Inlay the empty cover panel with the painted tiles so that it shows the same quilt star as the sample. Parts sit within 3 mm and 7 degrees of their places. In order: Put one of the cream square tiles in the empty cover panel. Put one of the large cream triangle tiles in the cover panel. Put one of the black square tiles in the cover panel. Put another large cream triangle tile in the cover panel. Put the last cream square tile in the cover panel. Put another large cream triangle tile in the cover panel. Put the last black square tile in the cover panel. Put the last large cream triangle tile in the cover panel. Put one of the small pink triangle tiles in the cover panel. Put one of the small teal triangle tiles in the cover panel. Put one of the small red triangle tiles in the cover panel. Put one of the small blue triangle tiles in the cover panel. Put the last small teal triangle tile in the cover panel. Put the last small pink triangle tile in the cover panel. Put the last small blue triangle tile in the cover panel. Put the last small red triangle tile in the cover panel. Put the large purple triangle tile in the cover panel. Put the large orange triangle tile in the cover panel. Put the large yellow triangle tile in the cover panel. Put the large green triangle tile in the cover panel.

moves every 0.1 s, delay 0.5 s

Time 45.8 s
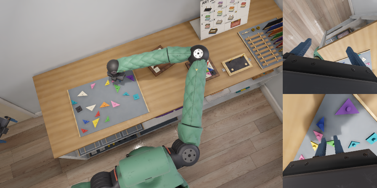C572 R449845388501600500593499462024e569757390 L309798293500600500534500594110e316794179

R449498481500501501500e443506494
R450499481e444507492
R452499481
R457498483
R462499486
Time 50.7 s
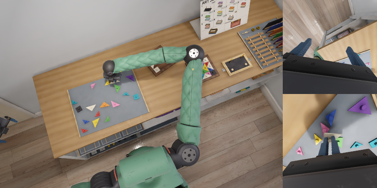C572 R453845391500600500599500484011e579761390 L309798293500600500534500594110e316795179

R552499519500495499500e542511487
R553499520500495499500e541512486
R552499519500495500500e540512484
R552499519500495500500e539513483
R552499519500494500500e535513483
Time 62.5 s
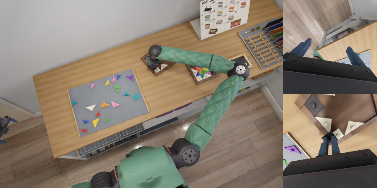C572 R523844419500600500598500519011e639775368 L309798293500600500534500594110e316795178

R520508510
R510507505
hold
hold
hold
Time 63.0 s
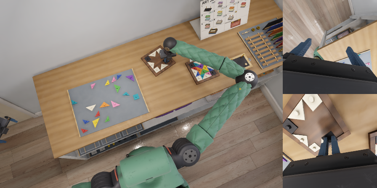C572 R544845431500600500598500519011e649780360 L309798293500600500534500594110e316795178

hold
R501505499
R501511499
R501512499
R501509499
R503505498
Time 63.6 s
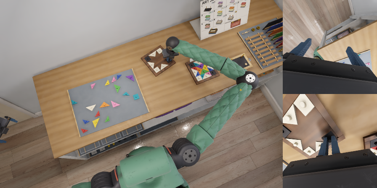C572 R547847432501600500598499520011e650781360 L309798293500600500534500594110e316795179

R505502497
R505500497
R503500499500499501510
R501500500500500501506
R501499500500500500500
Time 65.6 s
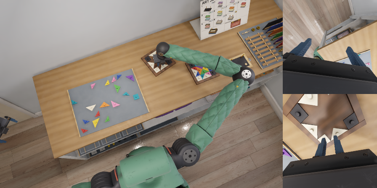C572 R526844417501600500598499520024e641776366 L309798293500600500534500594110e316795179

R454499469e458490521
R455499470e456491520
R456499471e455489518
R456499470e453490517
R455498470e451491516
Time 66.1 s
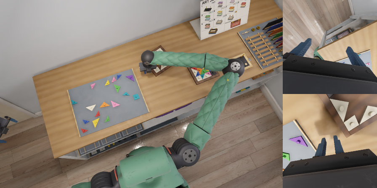C572 R504844404501600500598499520024e627771374 L309798293500600500534500594110e316795179

R455498470e449493515
R455499470e447493513
R456499470e447494511
R455499470e446496510
R454498470e444496508
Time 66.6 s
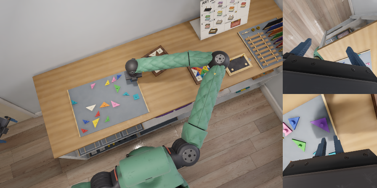C572 R477844387501600500598499520024e601763385 L309798293500600500534500594110e316795179

R456499470e444496505
R455499469500499501500e442497503
R455499470e443499501
R455498470e443500499
R455498470e443501497
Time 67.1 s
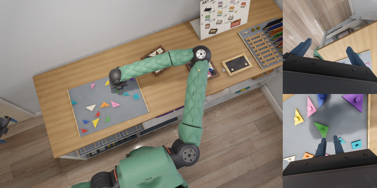C572 R456844373501600500598499520024e580760389 L309798293500600500534500594110e316795179

R454498469e443501495
R456499470e444503493
R459499472e447503491
R466499477
R475502483
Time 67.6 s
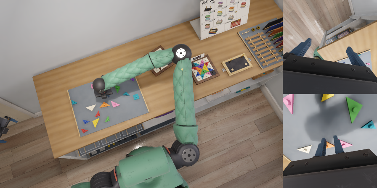C572 R432845358500600500598500521024e553757390 L309798293500600500534500594110e316795179

R485505489
R493504494
hold
hold
hold
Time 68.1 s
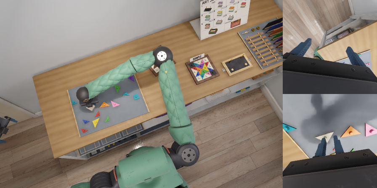C572 R409845344500600500598500521024e524756386 L309798293500600500534500594110e315794179

hold
R501508500
R501517500
R501516499
R501508499
hold
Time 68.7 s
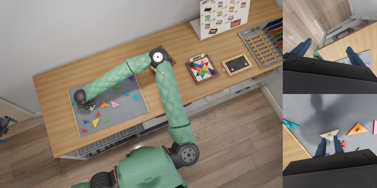C572 R407846343500600500598500521024e522757385 L309798293500600500534500594110e315794179

R502500499
R501499499500500500476
hold
R501499500
hold
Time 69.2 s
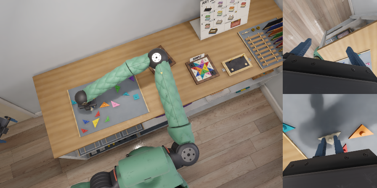C572 R407853343500600500598500521024e521760386 L309798293500600500534500594110e315794179

R502497500
R501489499
R503480501e500492497
R511478507501503500500
R521483514500506500500
R532489524500508500500
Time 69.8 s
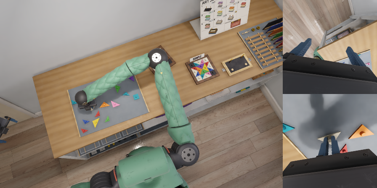C572 R407853343500600500598500521010e521761386 L309798293500600500534500594110e315794179

R540494531500510500500
R545498534500512500500e545500508
R546499533500512500500e546500506
R545498532500512500500e545500504
R544498533500512500500
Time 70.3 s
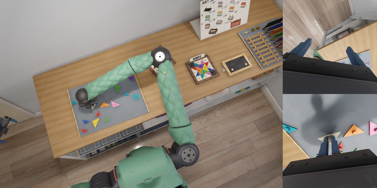C572 R413845346500600500599500516010e531756387 L309798293500600500534500594110e315794179

R544499533500512499500
R544499533500511499500
R544499533500512500500e543504498
R545499533500512500500e543503496
R544498532501512500500e541504495
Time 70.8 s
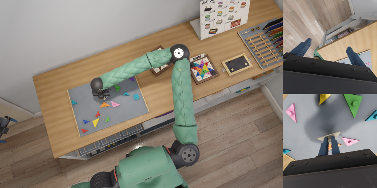C572 R435844364499600500600501495010e558755389 L309798293500600500534500594110e316794179

R545498533500512499500e540508495
R544499533500511499500e539508494
R544499533500511500500e537509493
R544498534501512500500e537509492
R545498533501512500500e535509491
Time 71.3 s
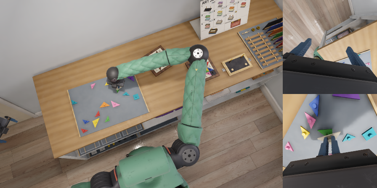C572 R458845381500600500597500474010e583757388 L309798293500600500534500594110e316795179

R544499532500512500500e532509490
R544499533500512500500e531510490
R544499533500511499500e529510490
R545498534500511499500e527510490
R545499533500512500500e525510490
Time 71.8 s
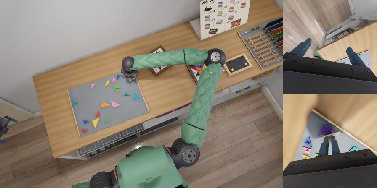C572 R481844399500600500589500454010e605761382 L309798293500600500534500594110e316795178

R545499533501512500500e524510490
R544499532501511500500e520510491
R544499533500512500500e518509491
R545499533500512500500e517509491
R544499532501511499500e514508493
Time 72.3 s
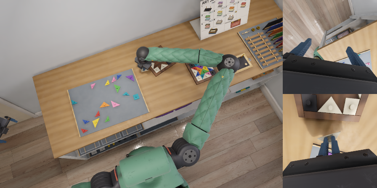C572 R501844414500600499579500438010e620764377 L309798293500600500534500594110e316795178

R540499530501510499500e510506495
R534499526500510500500
R526504519500507500500
R518508512500504500500
R509507506501502500500
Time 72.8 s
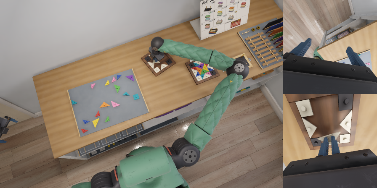C572 R526845433500600500562500422010e635770369 L309798293500600500534500594110e316795178

hold
R501499499
hold
R501500499
R501506499
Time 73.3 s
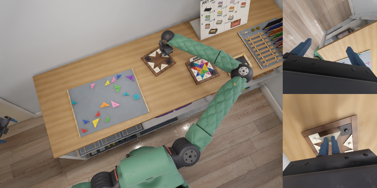C572 R540847443500600499552500414010e639773367 L309798293500600500534500594110e316795178

R502511499500501500500
R502512499
R501508499
R502505500
hold
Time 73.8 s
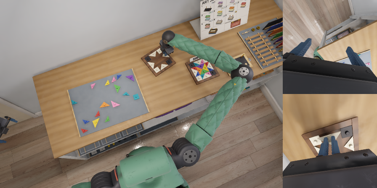C572 R540847443500600500551500414010e639774367 L309798293500600500534500594110e316795178

R502501500
R502500500500500500510
R502500500500500500506
hold
hold
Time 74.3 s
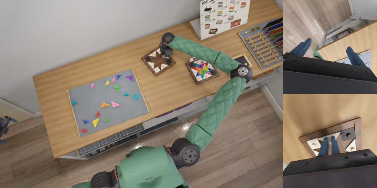C572 R541852444500600500551500414010e640775367 L309798293500600500534500594110e316795178

R501497499
R501489499
R499481498500500500507e494491502
R490479494
R479482488
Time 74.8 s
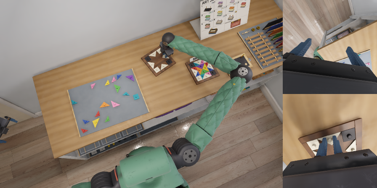C572 R541853444500600500551500414016e640775367 L309798293500600500534500594110e316795178

R466489482
R457494477e473489516
R453498475500499500500e470488517
R452499474e467489518
R452499474e465490518
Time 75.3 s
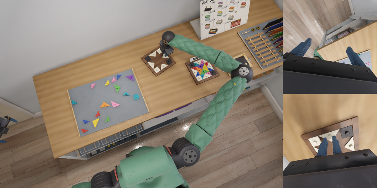C572 R538846442500600500551500414024e638772367 L309798293500600500534500594110e316795178

R454499475e465491517
R455499475e463492517
R454499475e461492517
R453498475500499501500e459492516
R454498475e458493515
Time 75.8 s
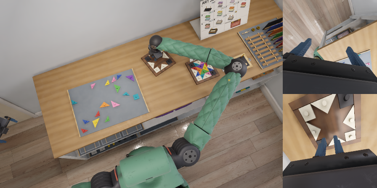C572 R515845430501600500551500414023e624766375 L309798293500600500534500594110e316795178

R454499475e456495515
R453499475e454494514
R454499475e453496513
R454498475e452495511
R454499475e451496510
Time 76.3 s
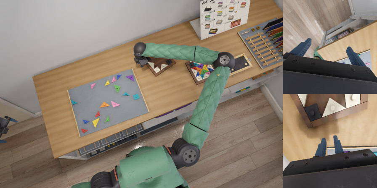C572 R492844419501600500552500414023e610761381 L309798293500600500534500594110e316795178

R454499475500499501500e450497508
R459499478e454498506
R464499481
R474501485
R483505489
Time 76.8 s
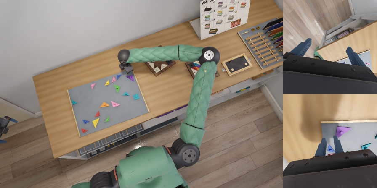C572 R465844405500600500552500415023e584756387 L309798293500600500534500594110e316795178

R493504495
hold
R501498500500500500500
hold
R501500499
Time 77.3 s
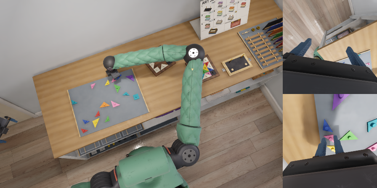C572 R446845396500600500553500415023e567755389 L309798293500600500534500594110e316795179

R502509500
R502517500
R502515500
R502508500
R501502499
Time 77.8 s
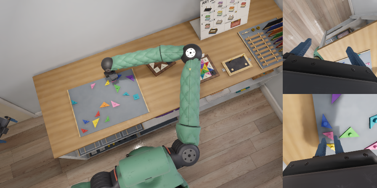C572 R445846395500600500553500415023e566756389 L309798293500600500534500594110e316795179

R501500499
hold
R501499500500500500476
hold
hold
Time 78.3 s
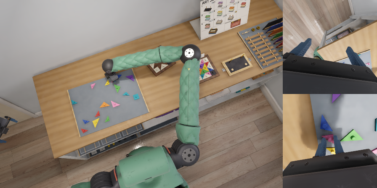C572 R445852395500600500553500415023e566759391 L309798294500600500534500594110e316795179

hold
R502497499
R502489499
R503481501e499493498
R511479506e507493497
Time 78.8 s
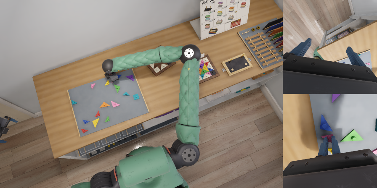C572 R445853395500600500553500415011e566759391 L309798293500600500534500594110e316795179

R521482513500499500500e517498498
R534489521e528503498
R542494526500498500500e534507498
R546499528e536510498
R547499529500498500500e535511497
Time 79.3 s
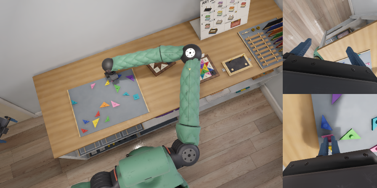C572 R446847396500600500553500415011e568756389 L309798293500600500534500594110e316794179

R547498529500498500500e535509495
R546499529500498500500e532511495
R546499529e531510494
R546499529500498500500e529511494
R545498529e527510493
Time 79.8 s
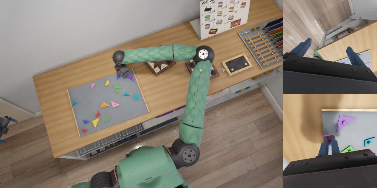C572 R467845409500600500555500417011e588758387 L309798294500600500534500594110e316794178

R546498529500498500500e526511493
R546499528e524511493
R547499529500498499500e523511493
R547499530e522509492
R546499529501498500500
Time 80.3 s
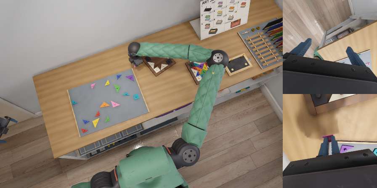C572 R490845424500600500558500419011e607762382 L309798293500600500534500594110e316795178

R542498526
R536500522500498500500
R526504516
R518508511
R510506505e498503502
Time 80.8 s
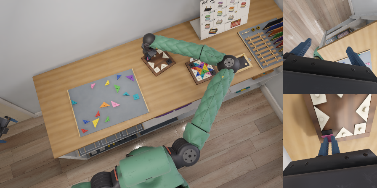C572 R511844438500600499560500420010e619766378 L309798293500600500534500594110e316795178

R503502501e495499503
hold
hold
R501506500
R501512500
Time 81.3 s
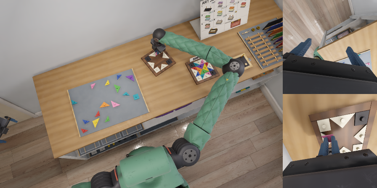C572 R526847447500600499562500422010e628771374 L309798293500600500534500594110e316795178

R501513500
R501508500
R500504502
R499502504
hold
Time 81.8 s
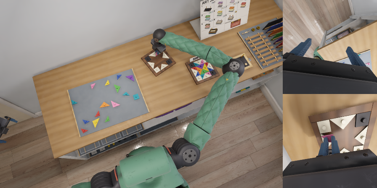C572 R526849447500600500562500422010e628771374 L309798293500600500534500594110e316795178

R501500501500500500510
R501499501501500500506
hold
hold
R502497499
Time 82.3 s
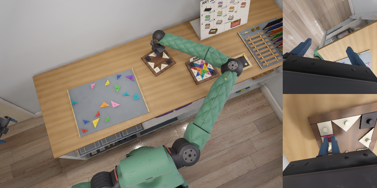C572 R525853448500600500562499422011e626773376 L309798293500600500534500594110e316795178

R502489499
R500481498500500500507
R490479493e490490503
R480483486e484489506
R467489478500499500500e479491509
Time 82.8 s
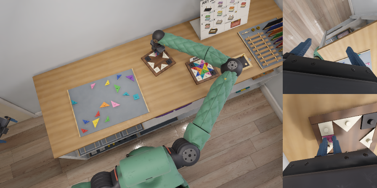C572 R525853449500600500562500422017e626773376 L309798293500600500534500594110e316795178

R459495472e474493512
R455498469e471493513
R455499469e469492513
R456499469e467493513
R455499469499499501500e465493513
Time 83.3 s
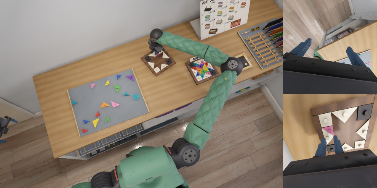C572 R517845444500600500563500422024e623768376 L309798293500600500534500594110e316795178

R455499469e463494513
R456498470e462495513
R456498469e460494512
R455498469500499500500e458494511
R455499469e456494510
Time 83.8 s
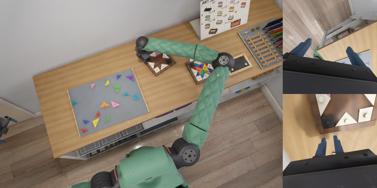C572 R496845430501600500563500422024e612764381 L309798293500600500534500594110e316795178

R456499470e456496509
R456499470e455496508
R456499470500499501500e454498507
R456498470e453498506
R456499469e451498504
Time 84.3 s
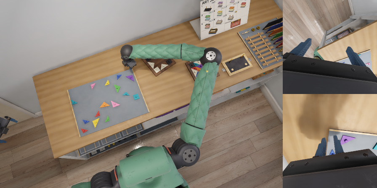C572 R469844413501600500564499423024e590759387 L309798293500600500534500594110e316795178

R455499469
R455499469
R456498470
R456498469500499501500e448499497
R456498469
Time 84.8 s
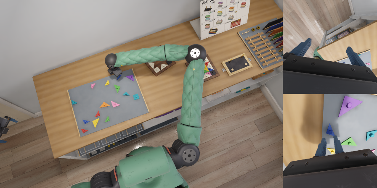C572 R448844399500600500565500424024e572756389 L309798293500600500534500594110e316795179

R456498469500499500500
R456499470
R456499470
R455499469500499501500e447504488
R456498470
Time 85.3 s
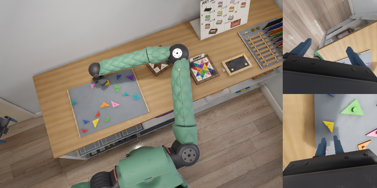C572 R424845383500600500565500424024e548754389 L309798293500600500534500594110e316795179

R455498469
R457498470
R460499472
R466499477
R475502483
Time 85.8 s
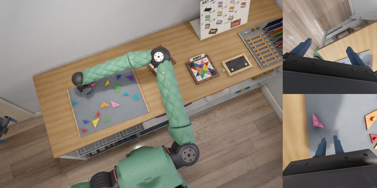C572 R400845368501600500566499425024e524754385 L309798294500600500534500594110e316794179

R485504488501499501500e476508491
R494504494e485506494
hold
hold
R501498500
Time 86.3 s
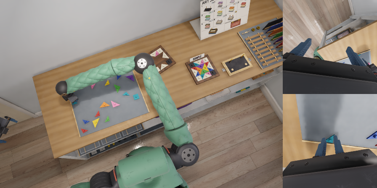C572 R378845354501600500566499425024e499757376 L309798293500600500534500594110e315794179

hold
hold
R501508500
R501517500
R501516500
R501508500
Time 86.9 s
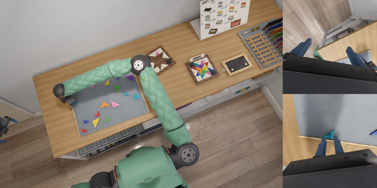C572 R376847352500600500567500426024e497757375 L309798293500600500534500594110e315794179

R502502499
hold
hold
R501498500500500500476
hold
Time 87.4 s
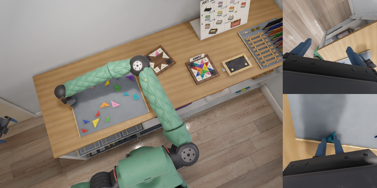C572 R376852353500600500567500426024e496760376 L309798294500600500534500594110e315794179

hold
hold
hold
hold
R501497499
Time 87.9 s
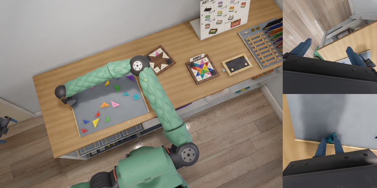C572 R376853353500600500567500426024e496760376 L309798293500600500534500594110e315794179

R501489499
R503481501
R512478507
R522483513500499500500
R534489520499498500500e527496512
R543494526499497500500
R548497529500497500500
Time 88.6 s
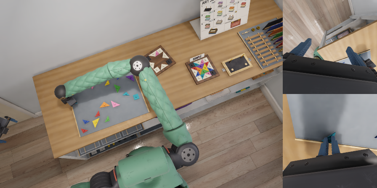C572 R376850352500600500567500426011e497759375 L309798293500600500534500594110e315794179

R548499530500497500500
R546499529500497499500
R547499529500498499500e540503512
R547498528500498500500e540502510
R547497528500497500500e541503509
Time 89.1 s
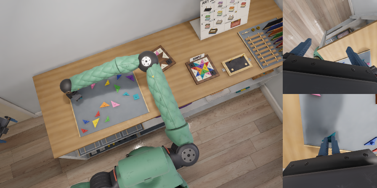C572 R391844362500600500569500428011e515755382 L309798294500600500534500594110e315794179

R547498529500497500500
R547499529500497499500
R547499530500497499500
R546499528500497500500e540506503
R547498529500498500500e541506502
